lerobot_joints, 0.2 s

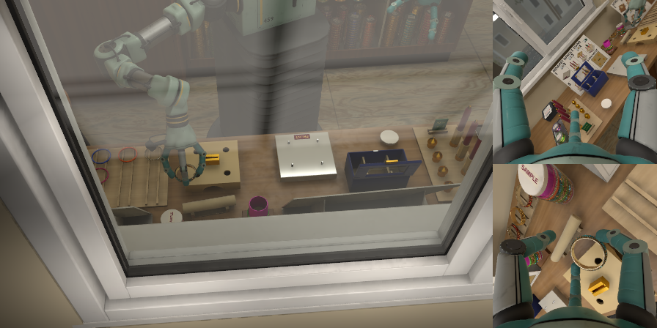R joints 66 77 -58 107 -141 94 16, 511 -498 111, 46 -13 -88, -84 24 -48, 70, tips 0 -41 146, 38 23 147, -38 23 147. L joints 14 69 20 126 131 -54 77, 434 274 350, 60 -79 -7, -79 -59 -15, 142, tips 0 82 147, 71 -41 147, -71 -41 147. Torso joints 256. Base. Camera 1416 -693 1294, -57 24 -78, 41 91 -2
{"right_j1.pos": 66.3, "right_j2.pos": 77.4, "right_j3.pos": -58.0, "right_j4.pos": 106.8, "right_j5.pos": -140.5, "right_j6.pos": 94.3, "right_j7.pos": 15.8, "right_grip.pos": 50, "right_thumb_x.pos": 0.0, "right_thumb_y.pos": -41.2, "right_thumb_z.pos": 146.3, "right_index_x.pos": 37.7, "right_index_y.pos": 22.9, "right_index_z.pos": 146.7, "right_middle_x.pos": -37.6, "right_middle_y.pos": 23.4, "right_middle_z.pos": 146.6, "left_j1.pos": 14.1, "left_j2.pos": 69.3, "left_j3.pos": 19.6, "left_j4.pos": 125.8, "left_j5.pos": 130.7, "left_j6.pos": -53.7, "left_j7.pos": 76.9, "left_grip.pos": 100, "left_thumb_x.pos": 0.0, "left_thumb_y.pos": 82.0, "left_thumb_z.pos": 146.6, "left_index_x.pos": 71.1, "left_index_y.pos": -41.1, "left_index_z.pos": 146.5, "left_middle_x.pos": -71.1, "left_middle_y.pos": -41.0, "left_middle_z.pos": 146.5, "t1.pos": 256.1, "forward.pos": 0.0, "left.pos": 0.0, "turn_left.pos": 0.0}

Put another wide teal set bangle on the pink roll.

{"right_j1.pos": 73.6, "right_j2.pos": 68.8, "right_j3.pos": -61.8, "right_j4.pos": 100.9, "right_j5.pos": -143.6, "right_j6.pos": 98.8, "right_j7.pos": 11.9, "right_grip.pos": 39, "right_thumb_x.pos": 0.0, "right_thumb_y.pos": -41.9, "right_thumb_z.pos": 146.1, "right_index_x.pos": 32.7, "right_index_y.pos": 20.9, "right_index_z.pos": 145.7, "right_middle_x.pos": -33.7, "right_middle_y.pos": 20.8, "right_middle_z.pos": 145.9, "left_j1.pos": 14.4, "left_j2.pos": 69.6, "left_j3.pos": 19.4, "left_j4.pos": 125.7, "left_j5.pos": 130.8, "left_j6.pos": -53.6, "left_j7.pos": 77.0, "left_grip.pos": 100, "left_thumb_x.pos": 0.0, "left_thumb_y.pos": 82.0, "left_thumb_z.pos": 146.6, "left_index_x.pos": 71.1, "left_index_y.pos": -41.1, "left_index_z.pos": 146.5, "left_middle_x.pos": -71.1, "left_middle_y.pos": -41.0, "left_middle_z.pos": 146.5, "t1.pos": 253.6, "forward.pos": -0.1, "left.pos": 0.1, "turn_left.pos": 0.0}
